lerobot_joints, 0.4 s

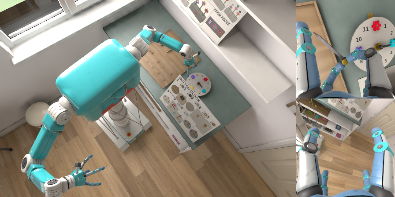R joints 14 64 19 117 -65 93 -113, 355 -339 1234, 18 73 -66, 91 -38 -18, 126, tips 0 -73 123, 72 0 123, 0 72 123, -72 0 123. L joints -33 41 28 109 -136 69 12, 222 629 909, 34 20 -92, 83 41 39, 10, tips 0 12 111, 89 0 115, 0 -11 111, -86 0 117. Torso joints 593. Base. Camera 521 -137 2346, -22 22 -95, 68 73 1
{"right_j1.pos": 13.8, "right_j2.pos": 64.3, "right_j3.pos": 19.4, "right_j4.pos": 116.5, "right_j5.pos": -65.3, "right_j6.pos": 93.4, "right_j7.pos": -113.1, "right_grip.pos": 100, "right_thumb_x.pos": 0.0, "right_thumb_y.pos": -72.6, "right_thumb_z.pos": 123.2, "right_index_x.pos": 72.4, "right_index_y.pos": 0.0, "right_index_z.pos": 123.3, "right_middle_x.pos": 0.0, "right_middle_y.pos": 72.4, "right_middle_z.pos": 123.3, "right_ring_x.pos": -72.4, "right_ring_y.pos": 0.0, "right_ring_z.pos": 123.3, "left_j1.pos": -33.0, "left_j2.pos": 41.0, "left_j3.pos": 27.7, "left_j4.pos": 109.3, "left_j5.pos": -135.7, "left_j6.pos": 69.4, "left_j7.pos": 11.9, "left_grip.pos": 8, "left_thumb_x.pos": 0.0, "left_thumb_y.pos": 11.7, "left_thumb_z.pos": 110.5, "left_index_x.pos": 89.2, "left_index_y.pos": 0.0, "left_index_z.pos": 114.5, "left_middle_x.pos": 0.0, "left_middle_y.pos": -11.3, "left_middle_z.pos": 110.6, "left_ring_x.pos": -86.4, "left_ring_y.pos": 0.0, "left_ring_z.pos": 116.5, "t1.pos": 592.5, "forward.pos": 0.0, "left.pos": 0.0, "turn_left.pos": 0.0}

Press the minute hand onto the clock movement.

{"right_j1.pos": 13.7, "right_j2.pos": 64.2, "right_j3.pos": 19.4, "right_j4.pos": 116.5, "right_j5.pos": -65.4, "right_j6.pos": 93.4, "right_j7.pos": -113.2, "right_grip.pos": 100, "right_thumb_x.pos": 0.0, "right_thumb_y.pos": -72.5, "right_thumb_z.pos": 123.2, "right_index_x.pos": 72.3, "right_index_y.pos": 0.0, "right_index_z.pos": 123.3, "right_middle_x.pos": 0.0, "right_middle_y.pos": 72.3, "right_middle_z.pos": 123.3, "right_ring_x.pos": -72.3, "right_ring_y.pos": 0.0, "right_ring_z.pos": 123.3, "left_j1.pos": -15.0, "left_j2.pos": 52.7, "left_j3.pos": 13.2, "left_j4.pos": 96.8, "left_j5.pos": -128.1, "left_j6.pos": 77.9, "left_j7.pos": -3.0, "left_grip.pos": 0, "left_thumb_x.pos": 0.0, "left_thumb_y.pos": 10.4, "left_thumb_z.pos": 109.6, "left_index_x.pos": 90.7, "left_index_y.pos": 0.0, "left_index_z.pos": 113.3, "left_middle_x.pos": 0.0, "left_middle_y.pos": -9.2, "left_middle_z.pos": 109.9, "left_ring_x.pos": -89.8, "left_ring_y.pos": 0.0, "left_ring_z.pos": 113.8, "t1.pos": 592.9, "forward.pos": 0.1, "left.pos": 0.1, "turn_left.pos": 0.0}
